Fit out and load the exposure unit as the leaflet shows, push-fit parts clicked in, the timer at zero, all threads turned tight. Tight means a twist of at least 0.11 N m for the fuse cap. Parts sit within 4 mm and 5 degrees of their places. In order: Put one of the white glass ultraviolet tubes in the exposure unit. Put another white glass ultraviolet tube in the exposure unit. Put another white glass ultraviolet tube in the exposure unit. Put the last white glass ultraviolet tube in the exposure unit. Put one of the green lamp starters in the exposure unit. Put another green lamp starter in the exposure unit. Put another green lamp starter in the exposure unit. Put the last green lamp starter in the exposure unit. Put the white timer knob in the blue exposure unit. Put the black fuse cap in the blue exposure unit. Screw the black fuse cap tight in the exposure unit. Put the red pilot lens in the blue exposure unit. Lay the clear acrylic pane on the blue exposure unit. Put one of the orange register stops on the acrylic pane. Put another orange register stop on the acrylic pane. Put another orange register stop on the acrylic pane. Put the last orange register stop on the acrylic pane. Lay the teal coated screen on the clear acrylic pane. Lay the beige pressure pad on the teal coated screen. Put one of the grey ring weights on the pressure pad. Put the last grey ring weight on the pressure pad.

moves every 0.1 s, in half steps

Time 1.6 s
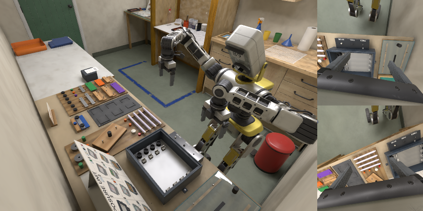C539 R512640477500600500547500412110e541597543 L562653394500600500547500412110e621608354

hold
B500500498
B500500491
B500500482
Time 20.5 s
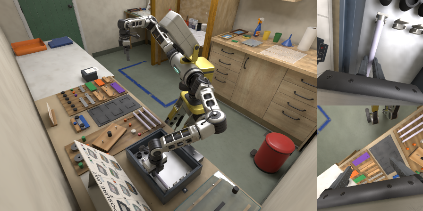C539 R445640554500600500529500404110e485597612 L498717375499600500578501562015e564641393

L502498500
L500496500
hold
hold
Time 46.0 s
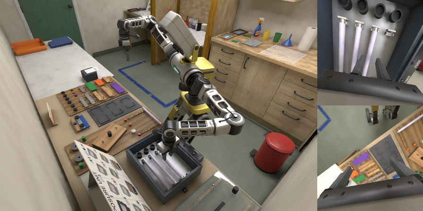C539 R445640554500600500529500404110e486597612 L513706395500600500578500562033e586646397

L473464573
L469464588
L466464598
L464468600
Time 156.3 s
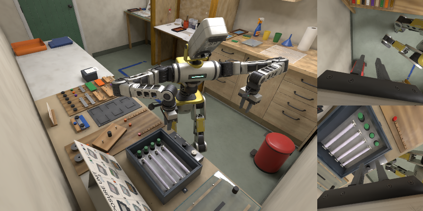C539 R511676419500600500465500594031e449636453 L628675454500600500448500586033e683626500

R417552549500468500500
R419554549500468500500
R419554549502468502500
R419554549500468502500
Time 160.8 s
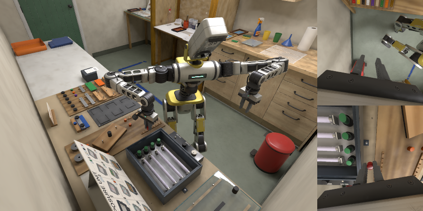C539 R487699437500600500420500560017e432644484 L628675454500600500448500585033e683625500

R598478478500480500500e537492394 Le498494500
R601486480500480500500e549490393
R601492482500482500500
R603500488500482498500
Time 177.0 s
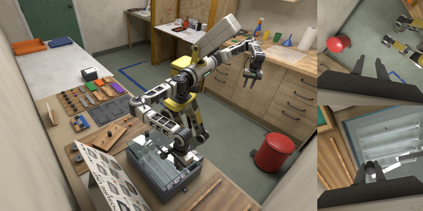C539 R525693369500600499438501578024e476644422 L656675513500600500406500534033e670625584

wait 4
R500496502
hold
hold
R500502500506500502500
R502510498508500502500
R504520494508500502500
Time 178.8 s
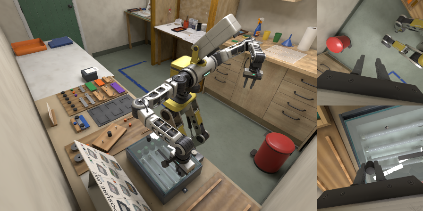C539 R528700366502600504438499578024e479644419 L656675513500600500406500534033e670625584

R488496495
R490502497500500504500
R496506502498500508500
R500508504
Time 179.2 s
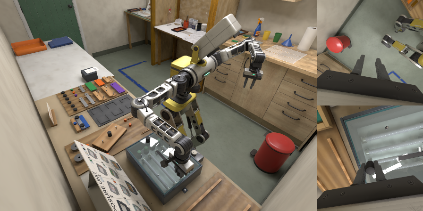C539 R527701366501600501438500578024e479644420 L656675514500600500406500534033e670625584

R502506504
hold
hold
hold
R500502502500500500516
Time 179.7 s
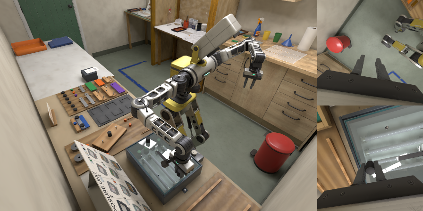C539 R527702366500600500438500578024e479644420 L656675513500600500406500534033e670625584

hold
hold
hold
R500498500
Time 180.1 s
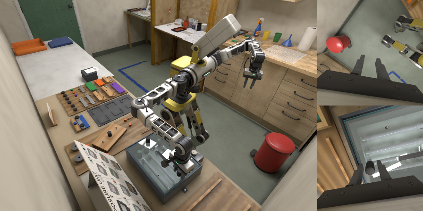C539 R527702366500600500438500578040e479644420 L656675513500600500406500534033e670625584

R500484498
R500466494500498500500
R499450490500494500500
R499442490500488500500
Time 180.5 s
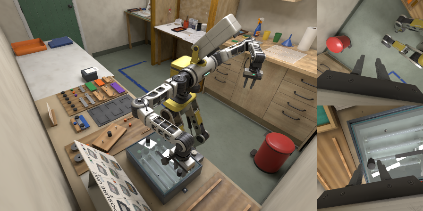C539 R527695365500600500436500577040e479643419 L656675513500600500406500534033e670625584

R500450496500476500500
R500464504500470500500
R500478508500472500500
R501486510500480500500
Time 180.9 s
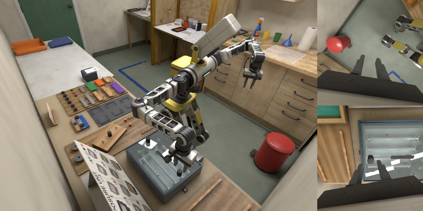C539 R527687366500600500421500562040e480643419 L656675514500600500406500534033e670625584

R502494508500490500500
R500498502500496500500
R500500500
hold
hold
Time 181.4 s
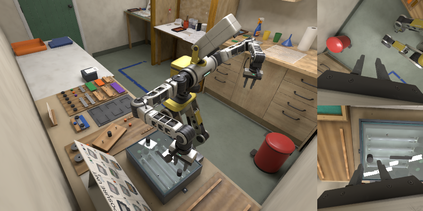C539 R527686366500600500419500559040e479643419 L656675513500600500406500534033e670625584

hold
B500500497
B500500488
B500500476
R496500500 B499500463
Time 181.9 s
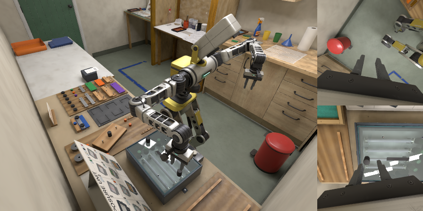C539 R521686368500600500422500562040e475643422 L656675510500600500407500538033e673625580

L500500498 B499500452
B499500442
B499500435
R498500500 B499500429
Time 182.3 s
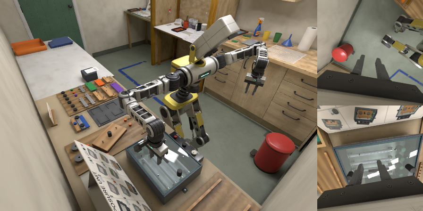C539 R494686376500600500433500575040e459643438 L652675493500600500415500553033e680625560

L498500500 B499500426
B499500425
B499500426
B499500429
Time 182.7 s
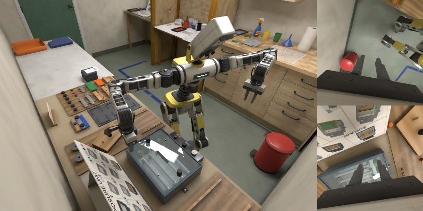C539 R462686395500600500452500588040e441643463 L642675473500600500429500571033e685625531

B499500435
B499500443
R502500500 B499500453
B500500464
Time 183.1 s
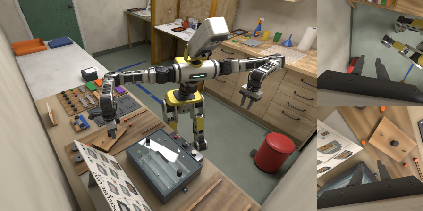C539 R440686414500600500469500595040e432643485 L631675459500600500443500582033e684625508

R502500498 B500500475
L502500500 B500500488
R502500498
L502500502
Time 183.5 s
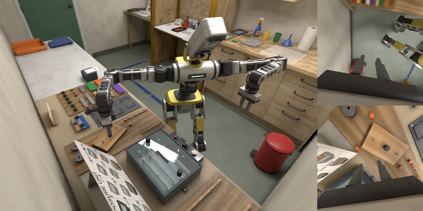C539 R435686420500600500473500596040e431643491 L628675456500600500447500585033e683625503

hold
hold
hold
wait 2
R486502499500492500492
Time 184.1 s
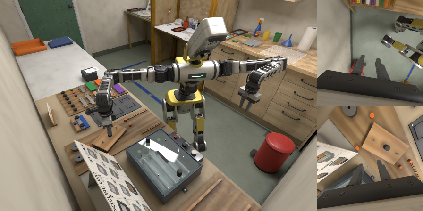C539 R436686419500600500473500596040e431643490 L628675456500600500447500585033e683625503

R472506500500482500500
R462512500500474500500
R454518501500468500500
R452520501500464500500
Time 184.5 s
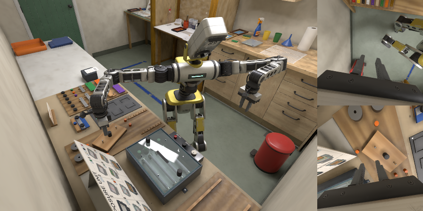C539 R428688419500600501456500590032e431643491 L628675456500600500447500585033e683625503

R452520499500462500500
R452520499500462500500
R452520499498462502500
R452518499498462502500
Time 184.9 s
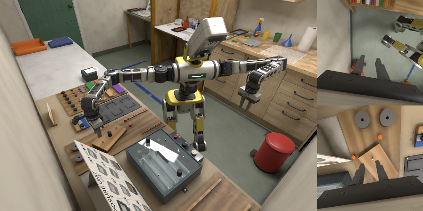C539 R417693419500600500432500573032e431643490 L628675456500600500447500585033e683625503

R452520501500462500500
R452524501500462500500
R450526499500464502500
R448532499500464502500
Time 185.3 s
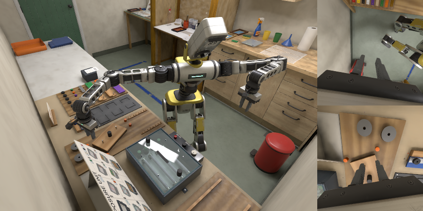C539 R406698419500600500414500551032e431643487 L628675456500600500447500585033e683625503

R448538501498468500500
R460538502500480500500
R476534503
R490520499
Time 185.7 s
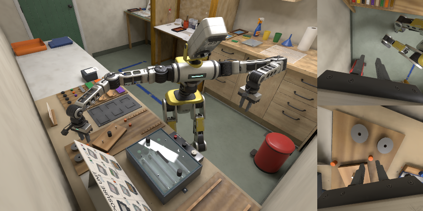C539 R398706420500600501407500537032e432645482 L628675456500600500447500585033e683625503

R496506500
hold
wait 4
R500500498
hold
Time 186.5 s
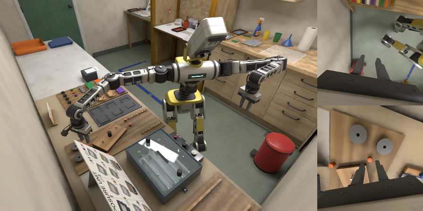C539 R397707419500600500407500537032e433645482 L628675456500600500447500585033e683625503

hold
hold
R502510500
R502522500
R502536500
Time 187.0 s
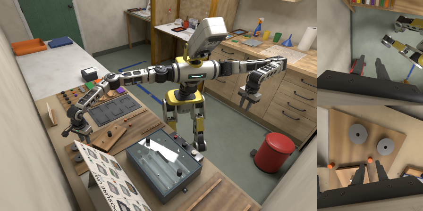C539 R397708419500600500407500537032e433645481 L628675456500600500447500585033e683625503

R502544500
R500544502
R500536500498500500490
R500522500
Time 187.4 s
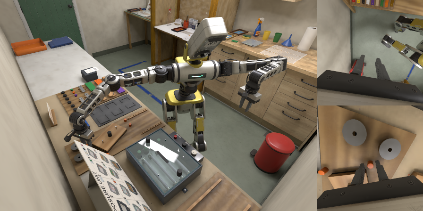C539 R398718420500600500407500537027e433646480 L628675456500600500447500585033e683625503

R500510500
hold
hold
R500500500500500500496
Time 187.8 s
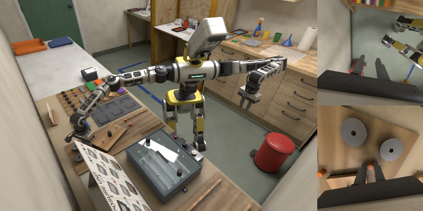C539 R398720420500600500407500537022e433647480 L628675456500600500447500585033e683625503

hold
R500500500500500500491
R500500500500500500491
R500500500500500500492
R500500500500500500492
R500500500500500500492
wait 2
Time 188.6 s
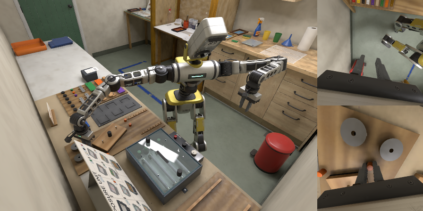C539 R398720420500600500407500537017e433647480 L628675456500600500447500585033e683625503

R500482500
R502464500
R514450501
R528444500
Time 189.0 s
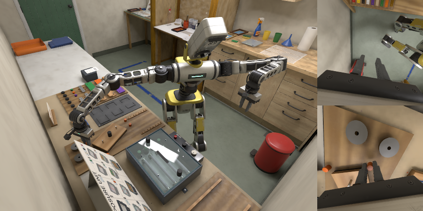C539 R399713420500600499407500537017e432645482 L628675456500600500447500585033e683625503

R546446499
R562452498
R580454497
R592452496
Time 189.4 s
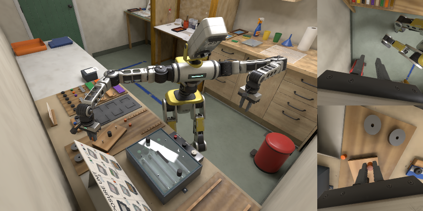C539 R412702419500600499407500537017e431643489 L628675456500600500447500585033e683625503

R599452494
R599456494
R601460486
R604464476
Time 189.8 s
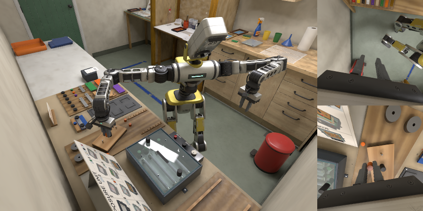C539 R431693418499600499407500537017e431642489 L628675456500600500447500585033e683625503

R602470466
R599478458
R595484450e525498427 Le500502500
R592488442
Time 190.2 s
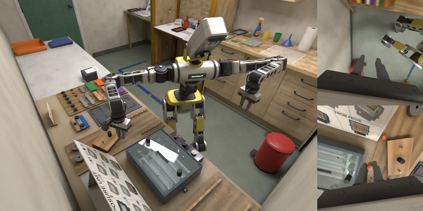C539 R456687408500600500407500537017e434643476 L628675456500600500447500585033e683625503

R586490433
R585498429
R581502425
R577506421
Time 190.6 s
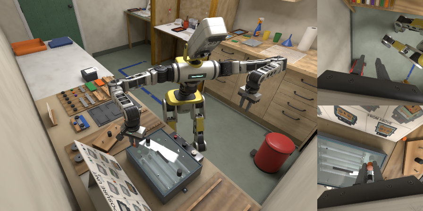C539 R472685395500600500407500537017e445642457 L628675456500600500447500585033e683625503

R575508420
R573510420
R571514420
R567518424
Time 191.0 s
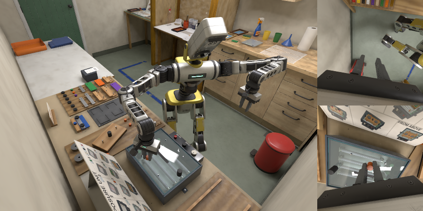C539 R491687375500600500407500537017e462642441 L628675456500600500447500585033e683625503

R558528433
R547538447
R526542470
R507538488
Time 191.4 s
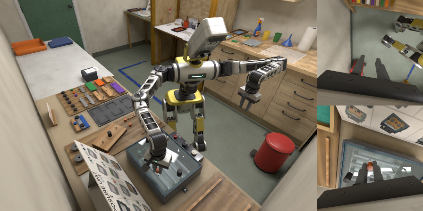C539 R501694364500600500407500537017e479644432 L628675456500600500447500585033e683625503

R498524498
hold
hold
hold
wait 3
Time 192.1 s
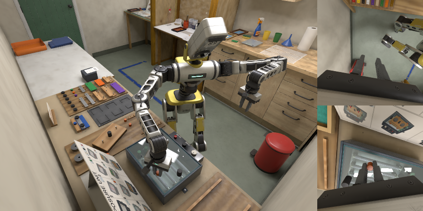C539 R501698364500600500407500537017e478646432 L628675456500600500447500585033e683625503

R500506502
R500512502
R500514502
R500512500
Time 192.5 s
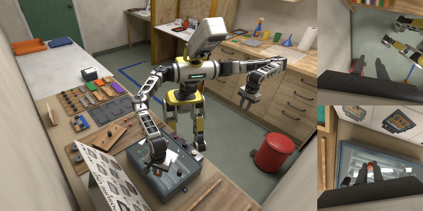C539 R501700364500600500407500537017e478647433 L628675456500600500447500585033e683625503

R498510500
R498510500
hold
hold
R500502500
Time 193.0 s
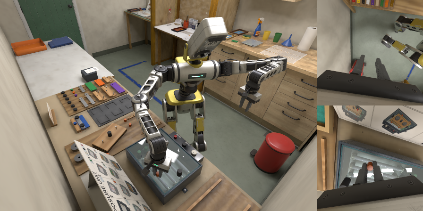C539 R501700364500600499407501537017e478647433 L628675456500600500447500585033e683625503

R500494500
R500486500
R500482502
R500488500
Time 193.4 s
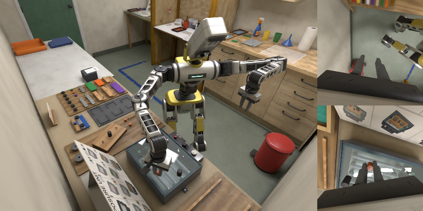C539 R501698364500600500407500537017e478646433 L628675456500600500447500585033e683625503

hold
R500498500
hold
hold
hold
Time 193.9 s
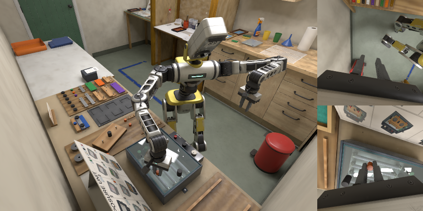C539 R501697364500600500407500537017e478646433 L628675456500600500447500585033e683625503

R504510502
R506520502
R504520502
R502514500
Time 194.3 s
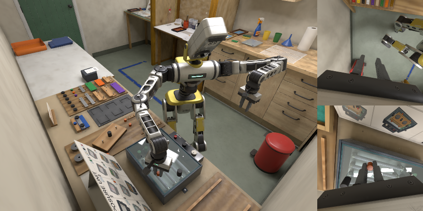C539 R502700365500600500407500537017e478647433 L628675456500600500447500585033e683625503

R500510500
R500512502
hold
hold
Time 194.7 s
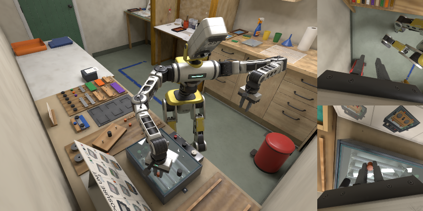C539 R502702365500600499407500537017e478648433 L628675456500600500447500585033e683625503

hold
R500508500
R500516500
R500520500
R500524500
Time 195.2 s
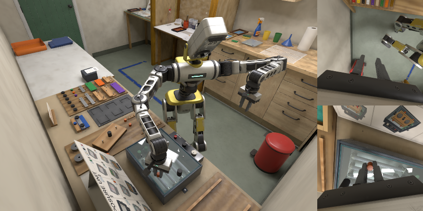C539 R502702364500600499407501537016e478648433 L628675456500600500447500585033e683625503

R500526500
hold
hold
R500512500
R500500500
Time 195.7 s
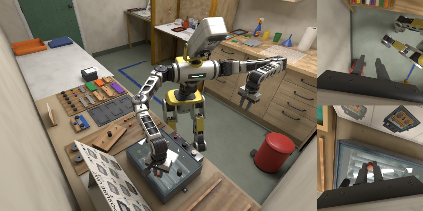C539 R502702364500600499407500537016e478648433 L628675456500600500447500585033e683625503

R500496500
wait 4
R500498500
R500502500500500500511
hold
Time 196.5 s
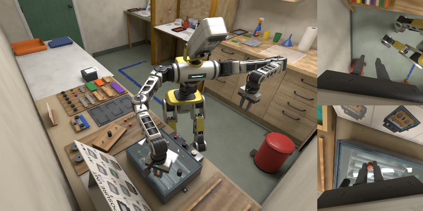C539 R502702364500600499407500537016e478648433 L628675456500600500447500585033e683625503

hold
hold
hold
hold
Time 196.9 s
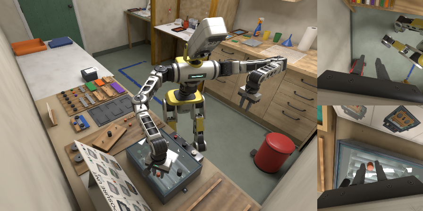C539 R502702364500600500407500537027e478648433 L628675456500600500447500585033e683625503

R500498500
R500484502
R496468502500498500500
R485458509500494500500
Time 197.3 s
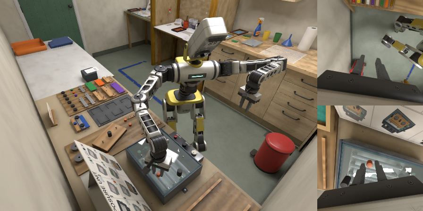C539 R501698365500600500407500536027e477646433 L628675456500600500447500585033e683625503

R473456520500488500505
R456464531498482500500
R441478540496476500500
R427488548494470500500
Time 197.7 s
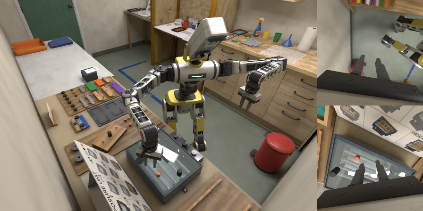C539 R490691372500600497402501521032e465644439 L628675456500600500447500585033e683625503

R421492553494466500500
R418496555496466502500
R418498555496464502500
R419500553496464500500
